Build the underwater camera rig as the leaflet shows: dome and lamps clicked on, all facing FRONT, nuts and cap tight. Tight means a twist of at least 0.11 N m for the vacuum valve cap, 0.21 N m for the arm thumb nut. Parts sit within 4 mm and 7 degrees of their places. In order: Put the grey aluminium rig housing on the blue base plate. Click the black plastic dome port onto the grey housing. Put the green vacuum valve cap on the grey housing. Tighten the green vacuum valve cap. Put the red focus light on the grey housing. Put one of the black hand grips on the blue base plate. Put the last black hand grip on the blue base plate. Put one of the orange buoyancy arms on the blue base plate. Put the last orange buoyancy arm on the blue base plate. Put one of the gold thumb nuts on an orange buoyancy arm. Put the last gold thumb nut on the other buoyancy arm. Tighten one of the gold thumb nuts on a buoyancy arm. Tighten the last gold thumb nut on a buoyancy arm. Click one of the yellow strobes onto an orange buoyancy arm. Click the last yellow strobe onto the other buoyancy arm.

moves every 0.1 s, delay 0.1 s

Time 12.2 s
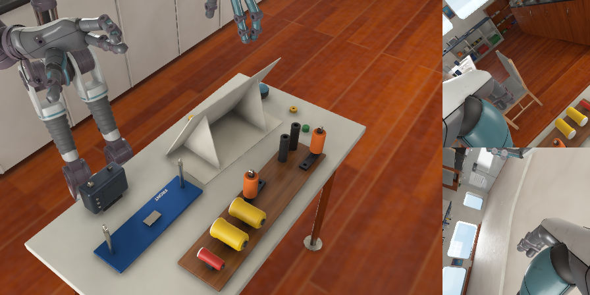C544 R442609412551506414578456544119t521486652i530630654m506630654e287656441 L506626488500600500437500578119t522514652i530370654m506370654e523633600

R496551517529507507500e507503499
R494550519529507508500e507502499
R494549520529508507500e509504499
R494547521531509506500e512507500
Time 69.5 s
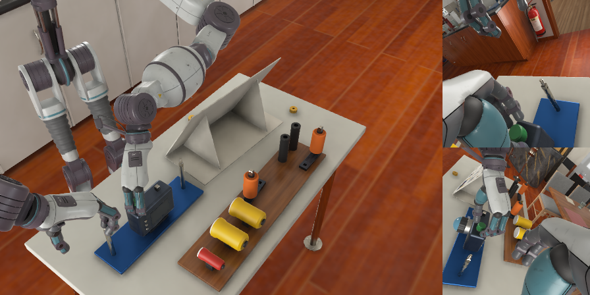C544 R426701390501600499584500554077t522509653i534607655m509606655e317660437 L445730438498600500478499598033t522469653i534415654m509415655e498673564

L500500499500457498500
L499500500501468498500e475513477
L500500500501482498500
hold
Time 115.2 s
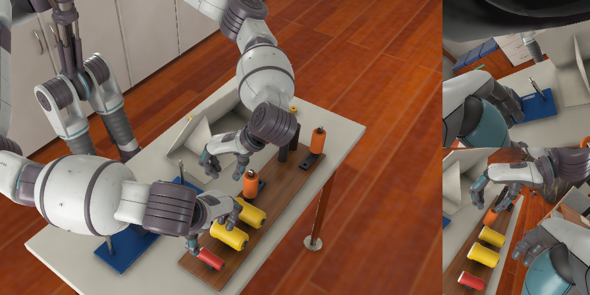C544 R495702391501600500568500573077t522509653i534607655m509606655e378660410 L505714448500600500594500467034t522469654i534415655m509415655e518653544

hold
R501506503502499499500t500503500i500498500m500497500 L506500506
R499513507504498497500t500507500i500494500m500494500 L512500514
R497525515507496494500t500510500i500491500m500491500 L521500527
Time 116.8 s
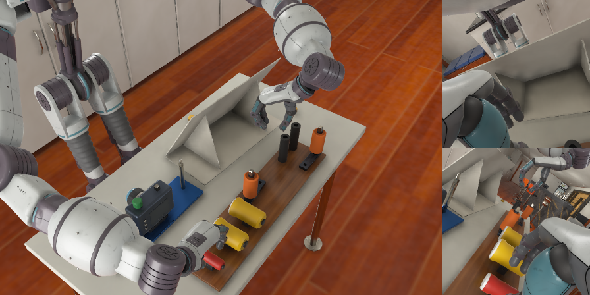C544 R493741404518596524557470577043t521526653i534590655m509589655e376682421 L542713498500600499595499467034t522469654i534415655m509415655e535648589

hold
hold
hold
hold
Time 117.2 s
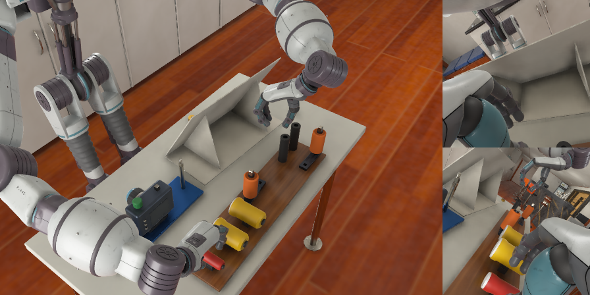C544 R493742404518596523557471577043t521526653i534590655m509589655e376682421 L544713500500600500594500467034t522469654i534415655m509415655e536647590

R501503501
R502507502500499500500
R503515504
R505519505 L500500500
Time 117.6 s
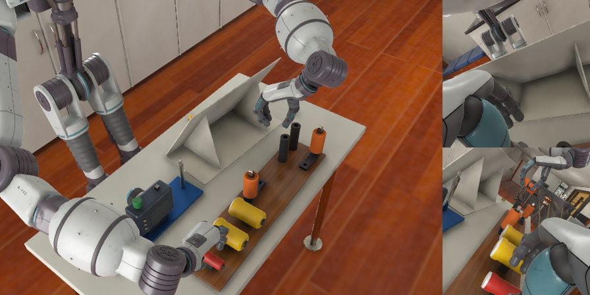C544 R493743405518596523556471577043t521526653i534590655m509589655e377683422 L544713500500600500594500467034t522469654i534415655m509415655e536647590

R504521505
R504517504
R502512503
R501506502
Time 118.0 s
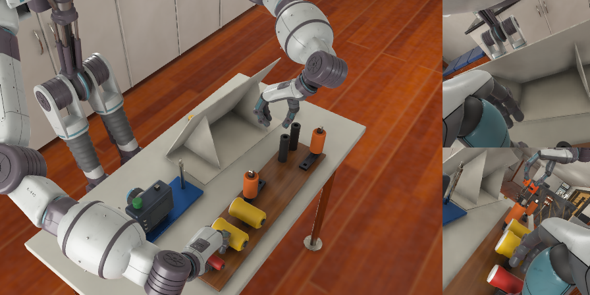C544 R495750406518596524556470577043t521526653i534590655m509589655e380685424 L544713500500600500594500467034t522469654i534415655m509415655e536647590

hold
hold
R500501500t500501500i500497500m500498500
R500501500t500505500i500494500m500495500
Rt500508500i500491500m500491500
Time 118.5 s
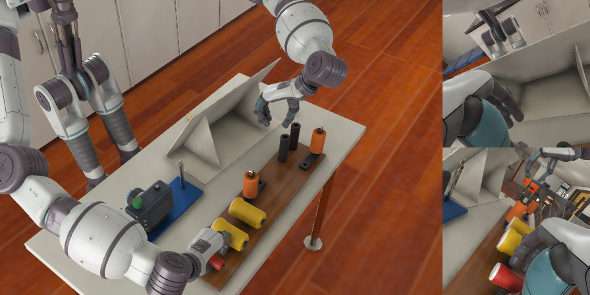C544 R495752407518596524556471577043t521526653i534589655m509589655e381686425 L544713500500600500594500467034t522469654i534415655m509415655e536647590

Rt500511500i500489500m500489500
Rt500510500i500494500m500495500
Rt500498500i500499500
Rt502513496i498492497m499494497
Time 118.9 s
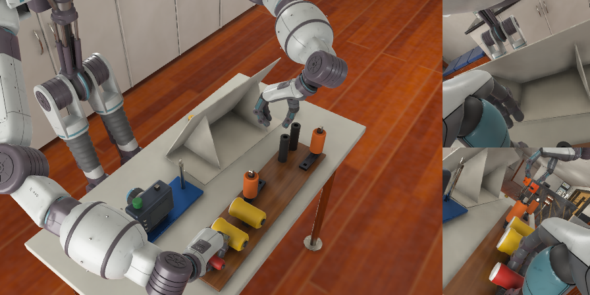C544 R495752407518596524556471577026t521533654i534580655m509580655e381686425 L544713500500600500594500467034t522469654i534415655m509415655e536647590

Rt503527491i497485495m499486494
R500499500t505539485i497480493m499482492
R500495500
R500489500t505538485i498479493m499482492
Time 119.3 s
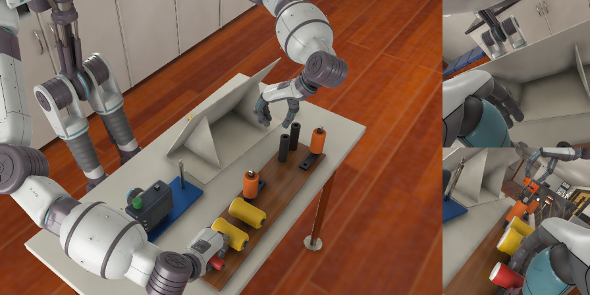C544 R495752407518596524556471577024t521535653i533579655m509579654e381686425 L544713500500600500594500467034t522469654i534415655m509415655e536647590

R500479500e494492493
R500469500e492489490
R502459500e491486489
R504454501t504536486i496481493e493486489
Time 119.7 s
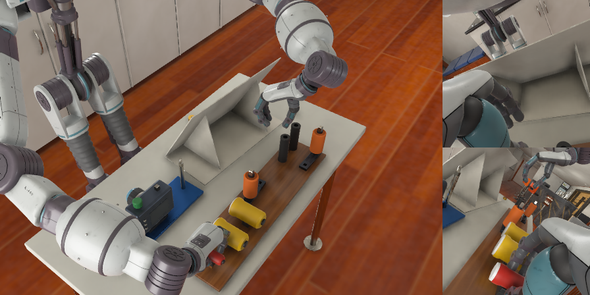C544 R495744407518596523556471578023t521535653i535578655m509579654e378683423 L544713500500600500594500467034t522469654i534415655m509415655e536647590

R510450503t504535487m498483493
R515451506
R510458513500501500500
R498468521t504534488i498481494
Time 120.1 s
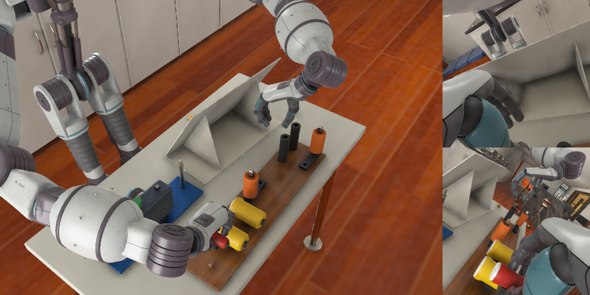C544 R499725408518596523556471578023t521535653i533579655m508579654e377678419 L544713500500600500594500467034t522469654i534415655m509415655e536647590

R479478529
R465484535m500484494e451501495
R457487538t504533488e444500496
R455488539e444498498
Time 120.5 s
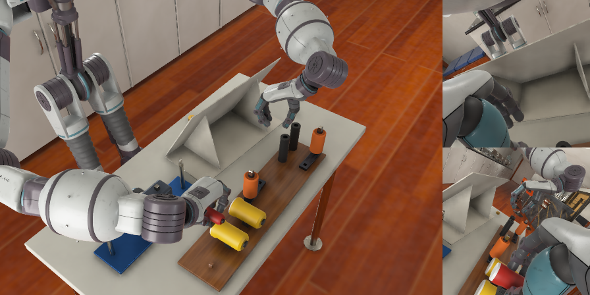C544 R493715419518596522557472577023t521535653i534578655m508579654e366677417 L544713500500600500594500467034t522469654i534415655m509415655e536647590

R456489540502501500500t504531489i497483494m499485493e446496500
R457490540t504530490i497484495m499486494e447493500
R456489540t504529490e449489500
R456491539
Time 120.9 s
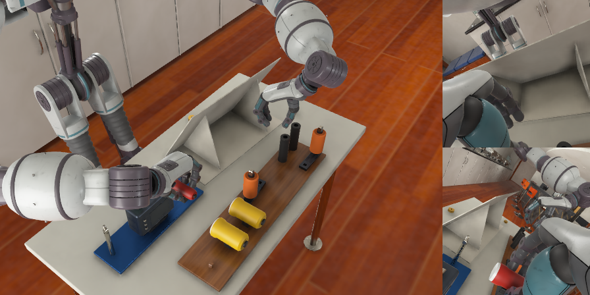C544 R475710435518596522558472576023t521535653i534578655m509579654e344675416 L544713500500600500594500467034t522469654i534415655m509415655e536647590

R460495535
R467503530
R478517520501500500500
R488526511
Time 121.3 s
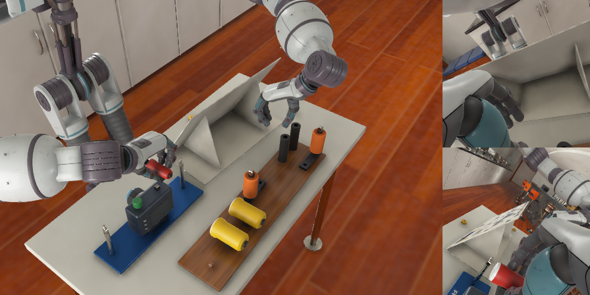C544 R459708449518596522558471576024t521535653i534579655m509579654e326670417 L544713500500600500594500467034t522469654i534415655m509415655e536647590

R496526504
R499518500
R500509499
hold
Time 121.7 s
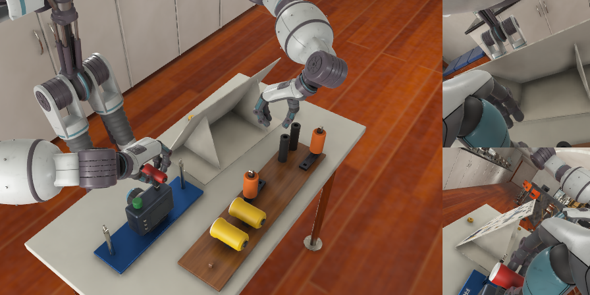C544 R456718452518596523558471576024t521535653i534579655m509579654e323672419 L544713500500600500594500467034t522469654i534415655m509415655e536647590

hold
hold
hold
R500500500500501500500
R500500500501502499500
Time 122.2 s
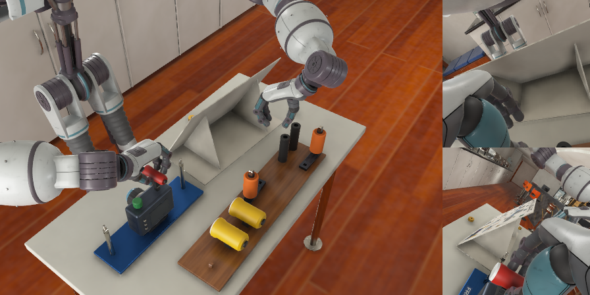C544 R456718452518596523558471576024t521534653i534579655m509579654e323673419 L544713500500600500594500467034t522469654i534415655m509415655e536647590

R500502500501503499500
R500505500501503499500
R500510500
R500513500
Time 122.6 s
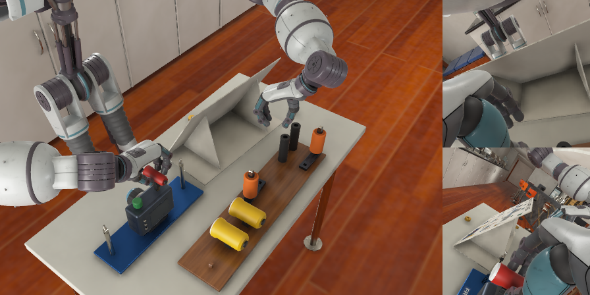C544 R456719452520595523560469574024t521535653i534579655m509579654e321673420 L544713500500600500594500467034t522469654i534415655m509415655e536647590

R500515500e501503502
R500516501e501503502
R500516500t504530490i498483494m499485494
R499517500t504531489
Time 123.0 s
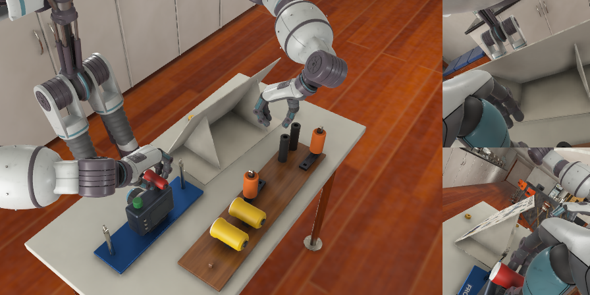C544 R457724452521595524561469573023t521535653i534579655m509579655e321674421 L544713500500600500594500467034t522469654i534415655m509415655e536647590

R500514499
R500514501t504535487i497480493m498482492
R500513501t504536487m498481492
R500510501t504536486i496479493
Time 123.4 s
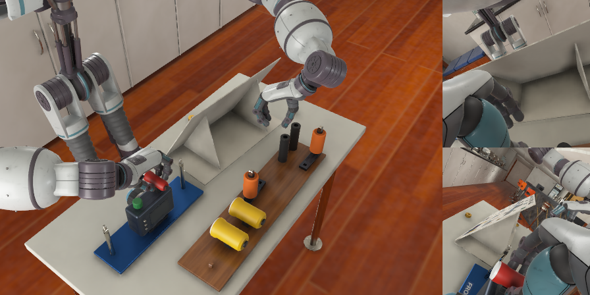C544 R456725452521595523561469573023t521536652i535579655m510579654e321674421 L543713501500600500594500467034t522469654i534415655m509415655e535647590

R500505501
R500501501
R500498501
R501497501
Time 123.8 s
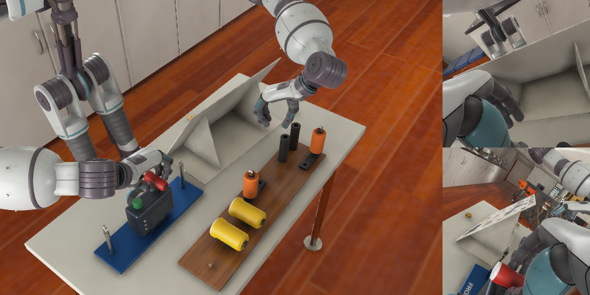C544 R456725452520595523561469573023t520536652i534579655m509579654e321674421 L543714501500600500594500467034t522469654i534415655m509415655e536647590

R501497501
R500497500
Rt505536487i497481493m499483492
Rt505534488i498482494m499484493
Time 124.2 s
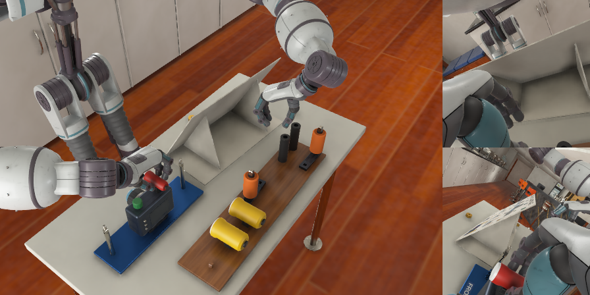C544 R456724452520595523561469573023t520535653i534578655m509579654e321674421 L544713500500600500594500467034t522469654i534415655m509415655e536647590

Rt504533488i498483494
R500499500t502517495i499491497m499492497 L502499502
R500501500t499500500i499500500m499500500 L506496505
R500502500i499501500m500501500 L515491510
Rt499500500 L524486516
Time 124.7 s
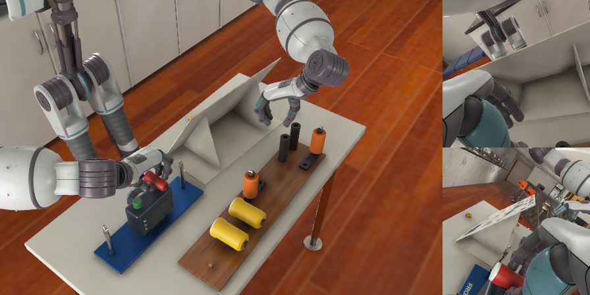C544 R457724452520595523560469573025t521533653i534579655m509579655e321674421 L545712501500600500594500467034t522469654i534415655m509415655e536646591

R499499500t500500499i500501500m500501500 L532481521e507477511
R498492499i500501500 L537478525e508470512
R497483497t500496500i500505500m500505500 L534475528e508465516
R496474496t501493500i500509499m500508499 L524476533e505473523
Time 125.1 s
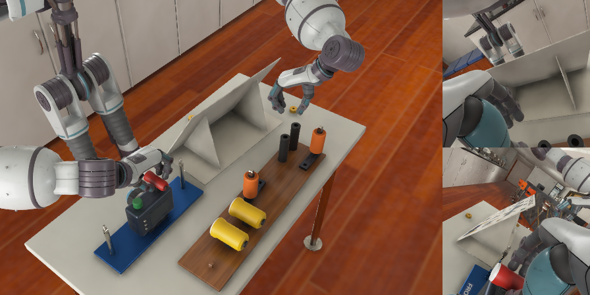C544 R456723452520595523561469573028t520532653i533581655m509581655e321674421 L557705509500600499594500467034t522469654i534415655m509415655e538639595

R500472498500499500500t501494501m500508500 L513478539e503481533
R508473503499497500500t501497501m500505500 L502480544e501488543
R520482512499494501500i500501500 L496481547e499490549
R533493520497491501500t500501500 L492482548e497491551
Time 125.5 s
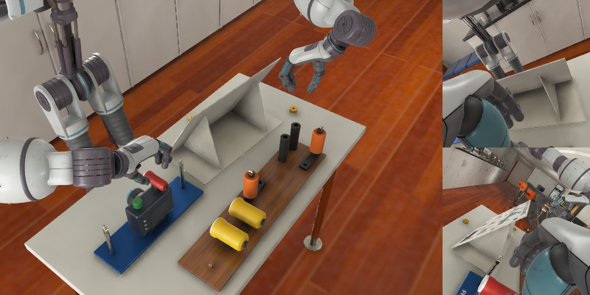C544 R456713451520595523559469574043t521526653i533589654m509589655e322670418 L563695524500600499594499467034t522469654i534415655m509415655e540630608

R543503525496489501500 L492482546e495491548
R547508528496488501500 L492484543e493492543
R548509528496488502500 L494486534
R548509528495488501500 L496489523
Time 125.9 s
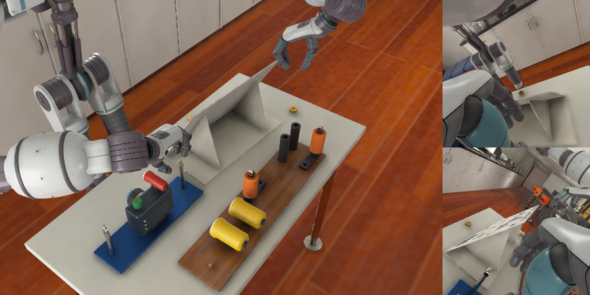C544 R472712460516596521548474583042t521527653i533589654m509589655e343679418 L560688542501600499594499467034t522469654i534415655m509415655e538626628

R548510529495488501500 L497496512
R548510529495488501500
R548509528495488501500e567503513
R547510529495488501500e566499515
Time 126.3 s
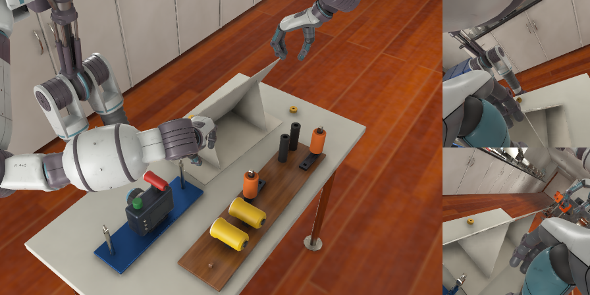C544 R488716470511598518536479591042t521527653i533589654m509589655e371685422 L558686549500600499594499467034t522469654i534415655m509415655e536625634

R547510529495488500500 L500500500
R547509529495488500500
R547509529495488501500
R547509529495488501500
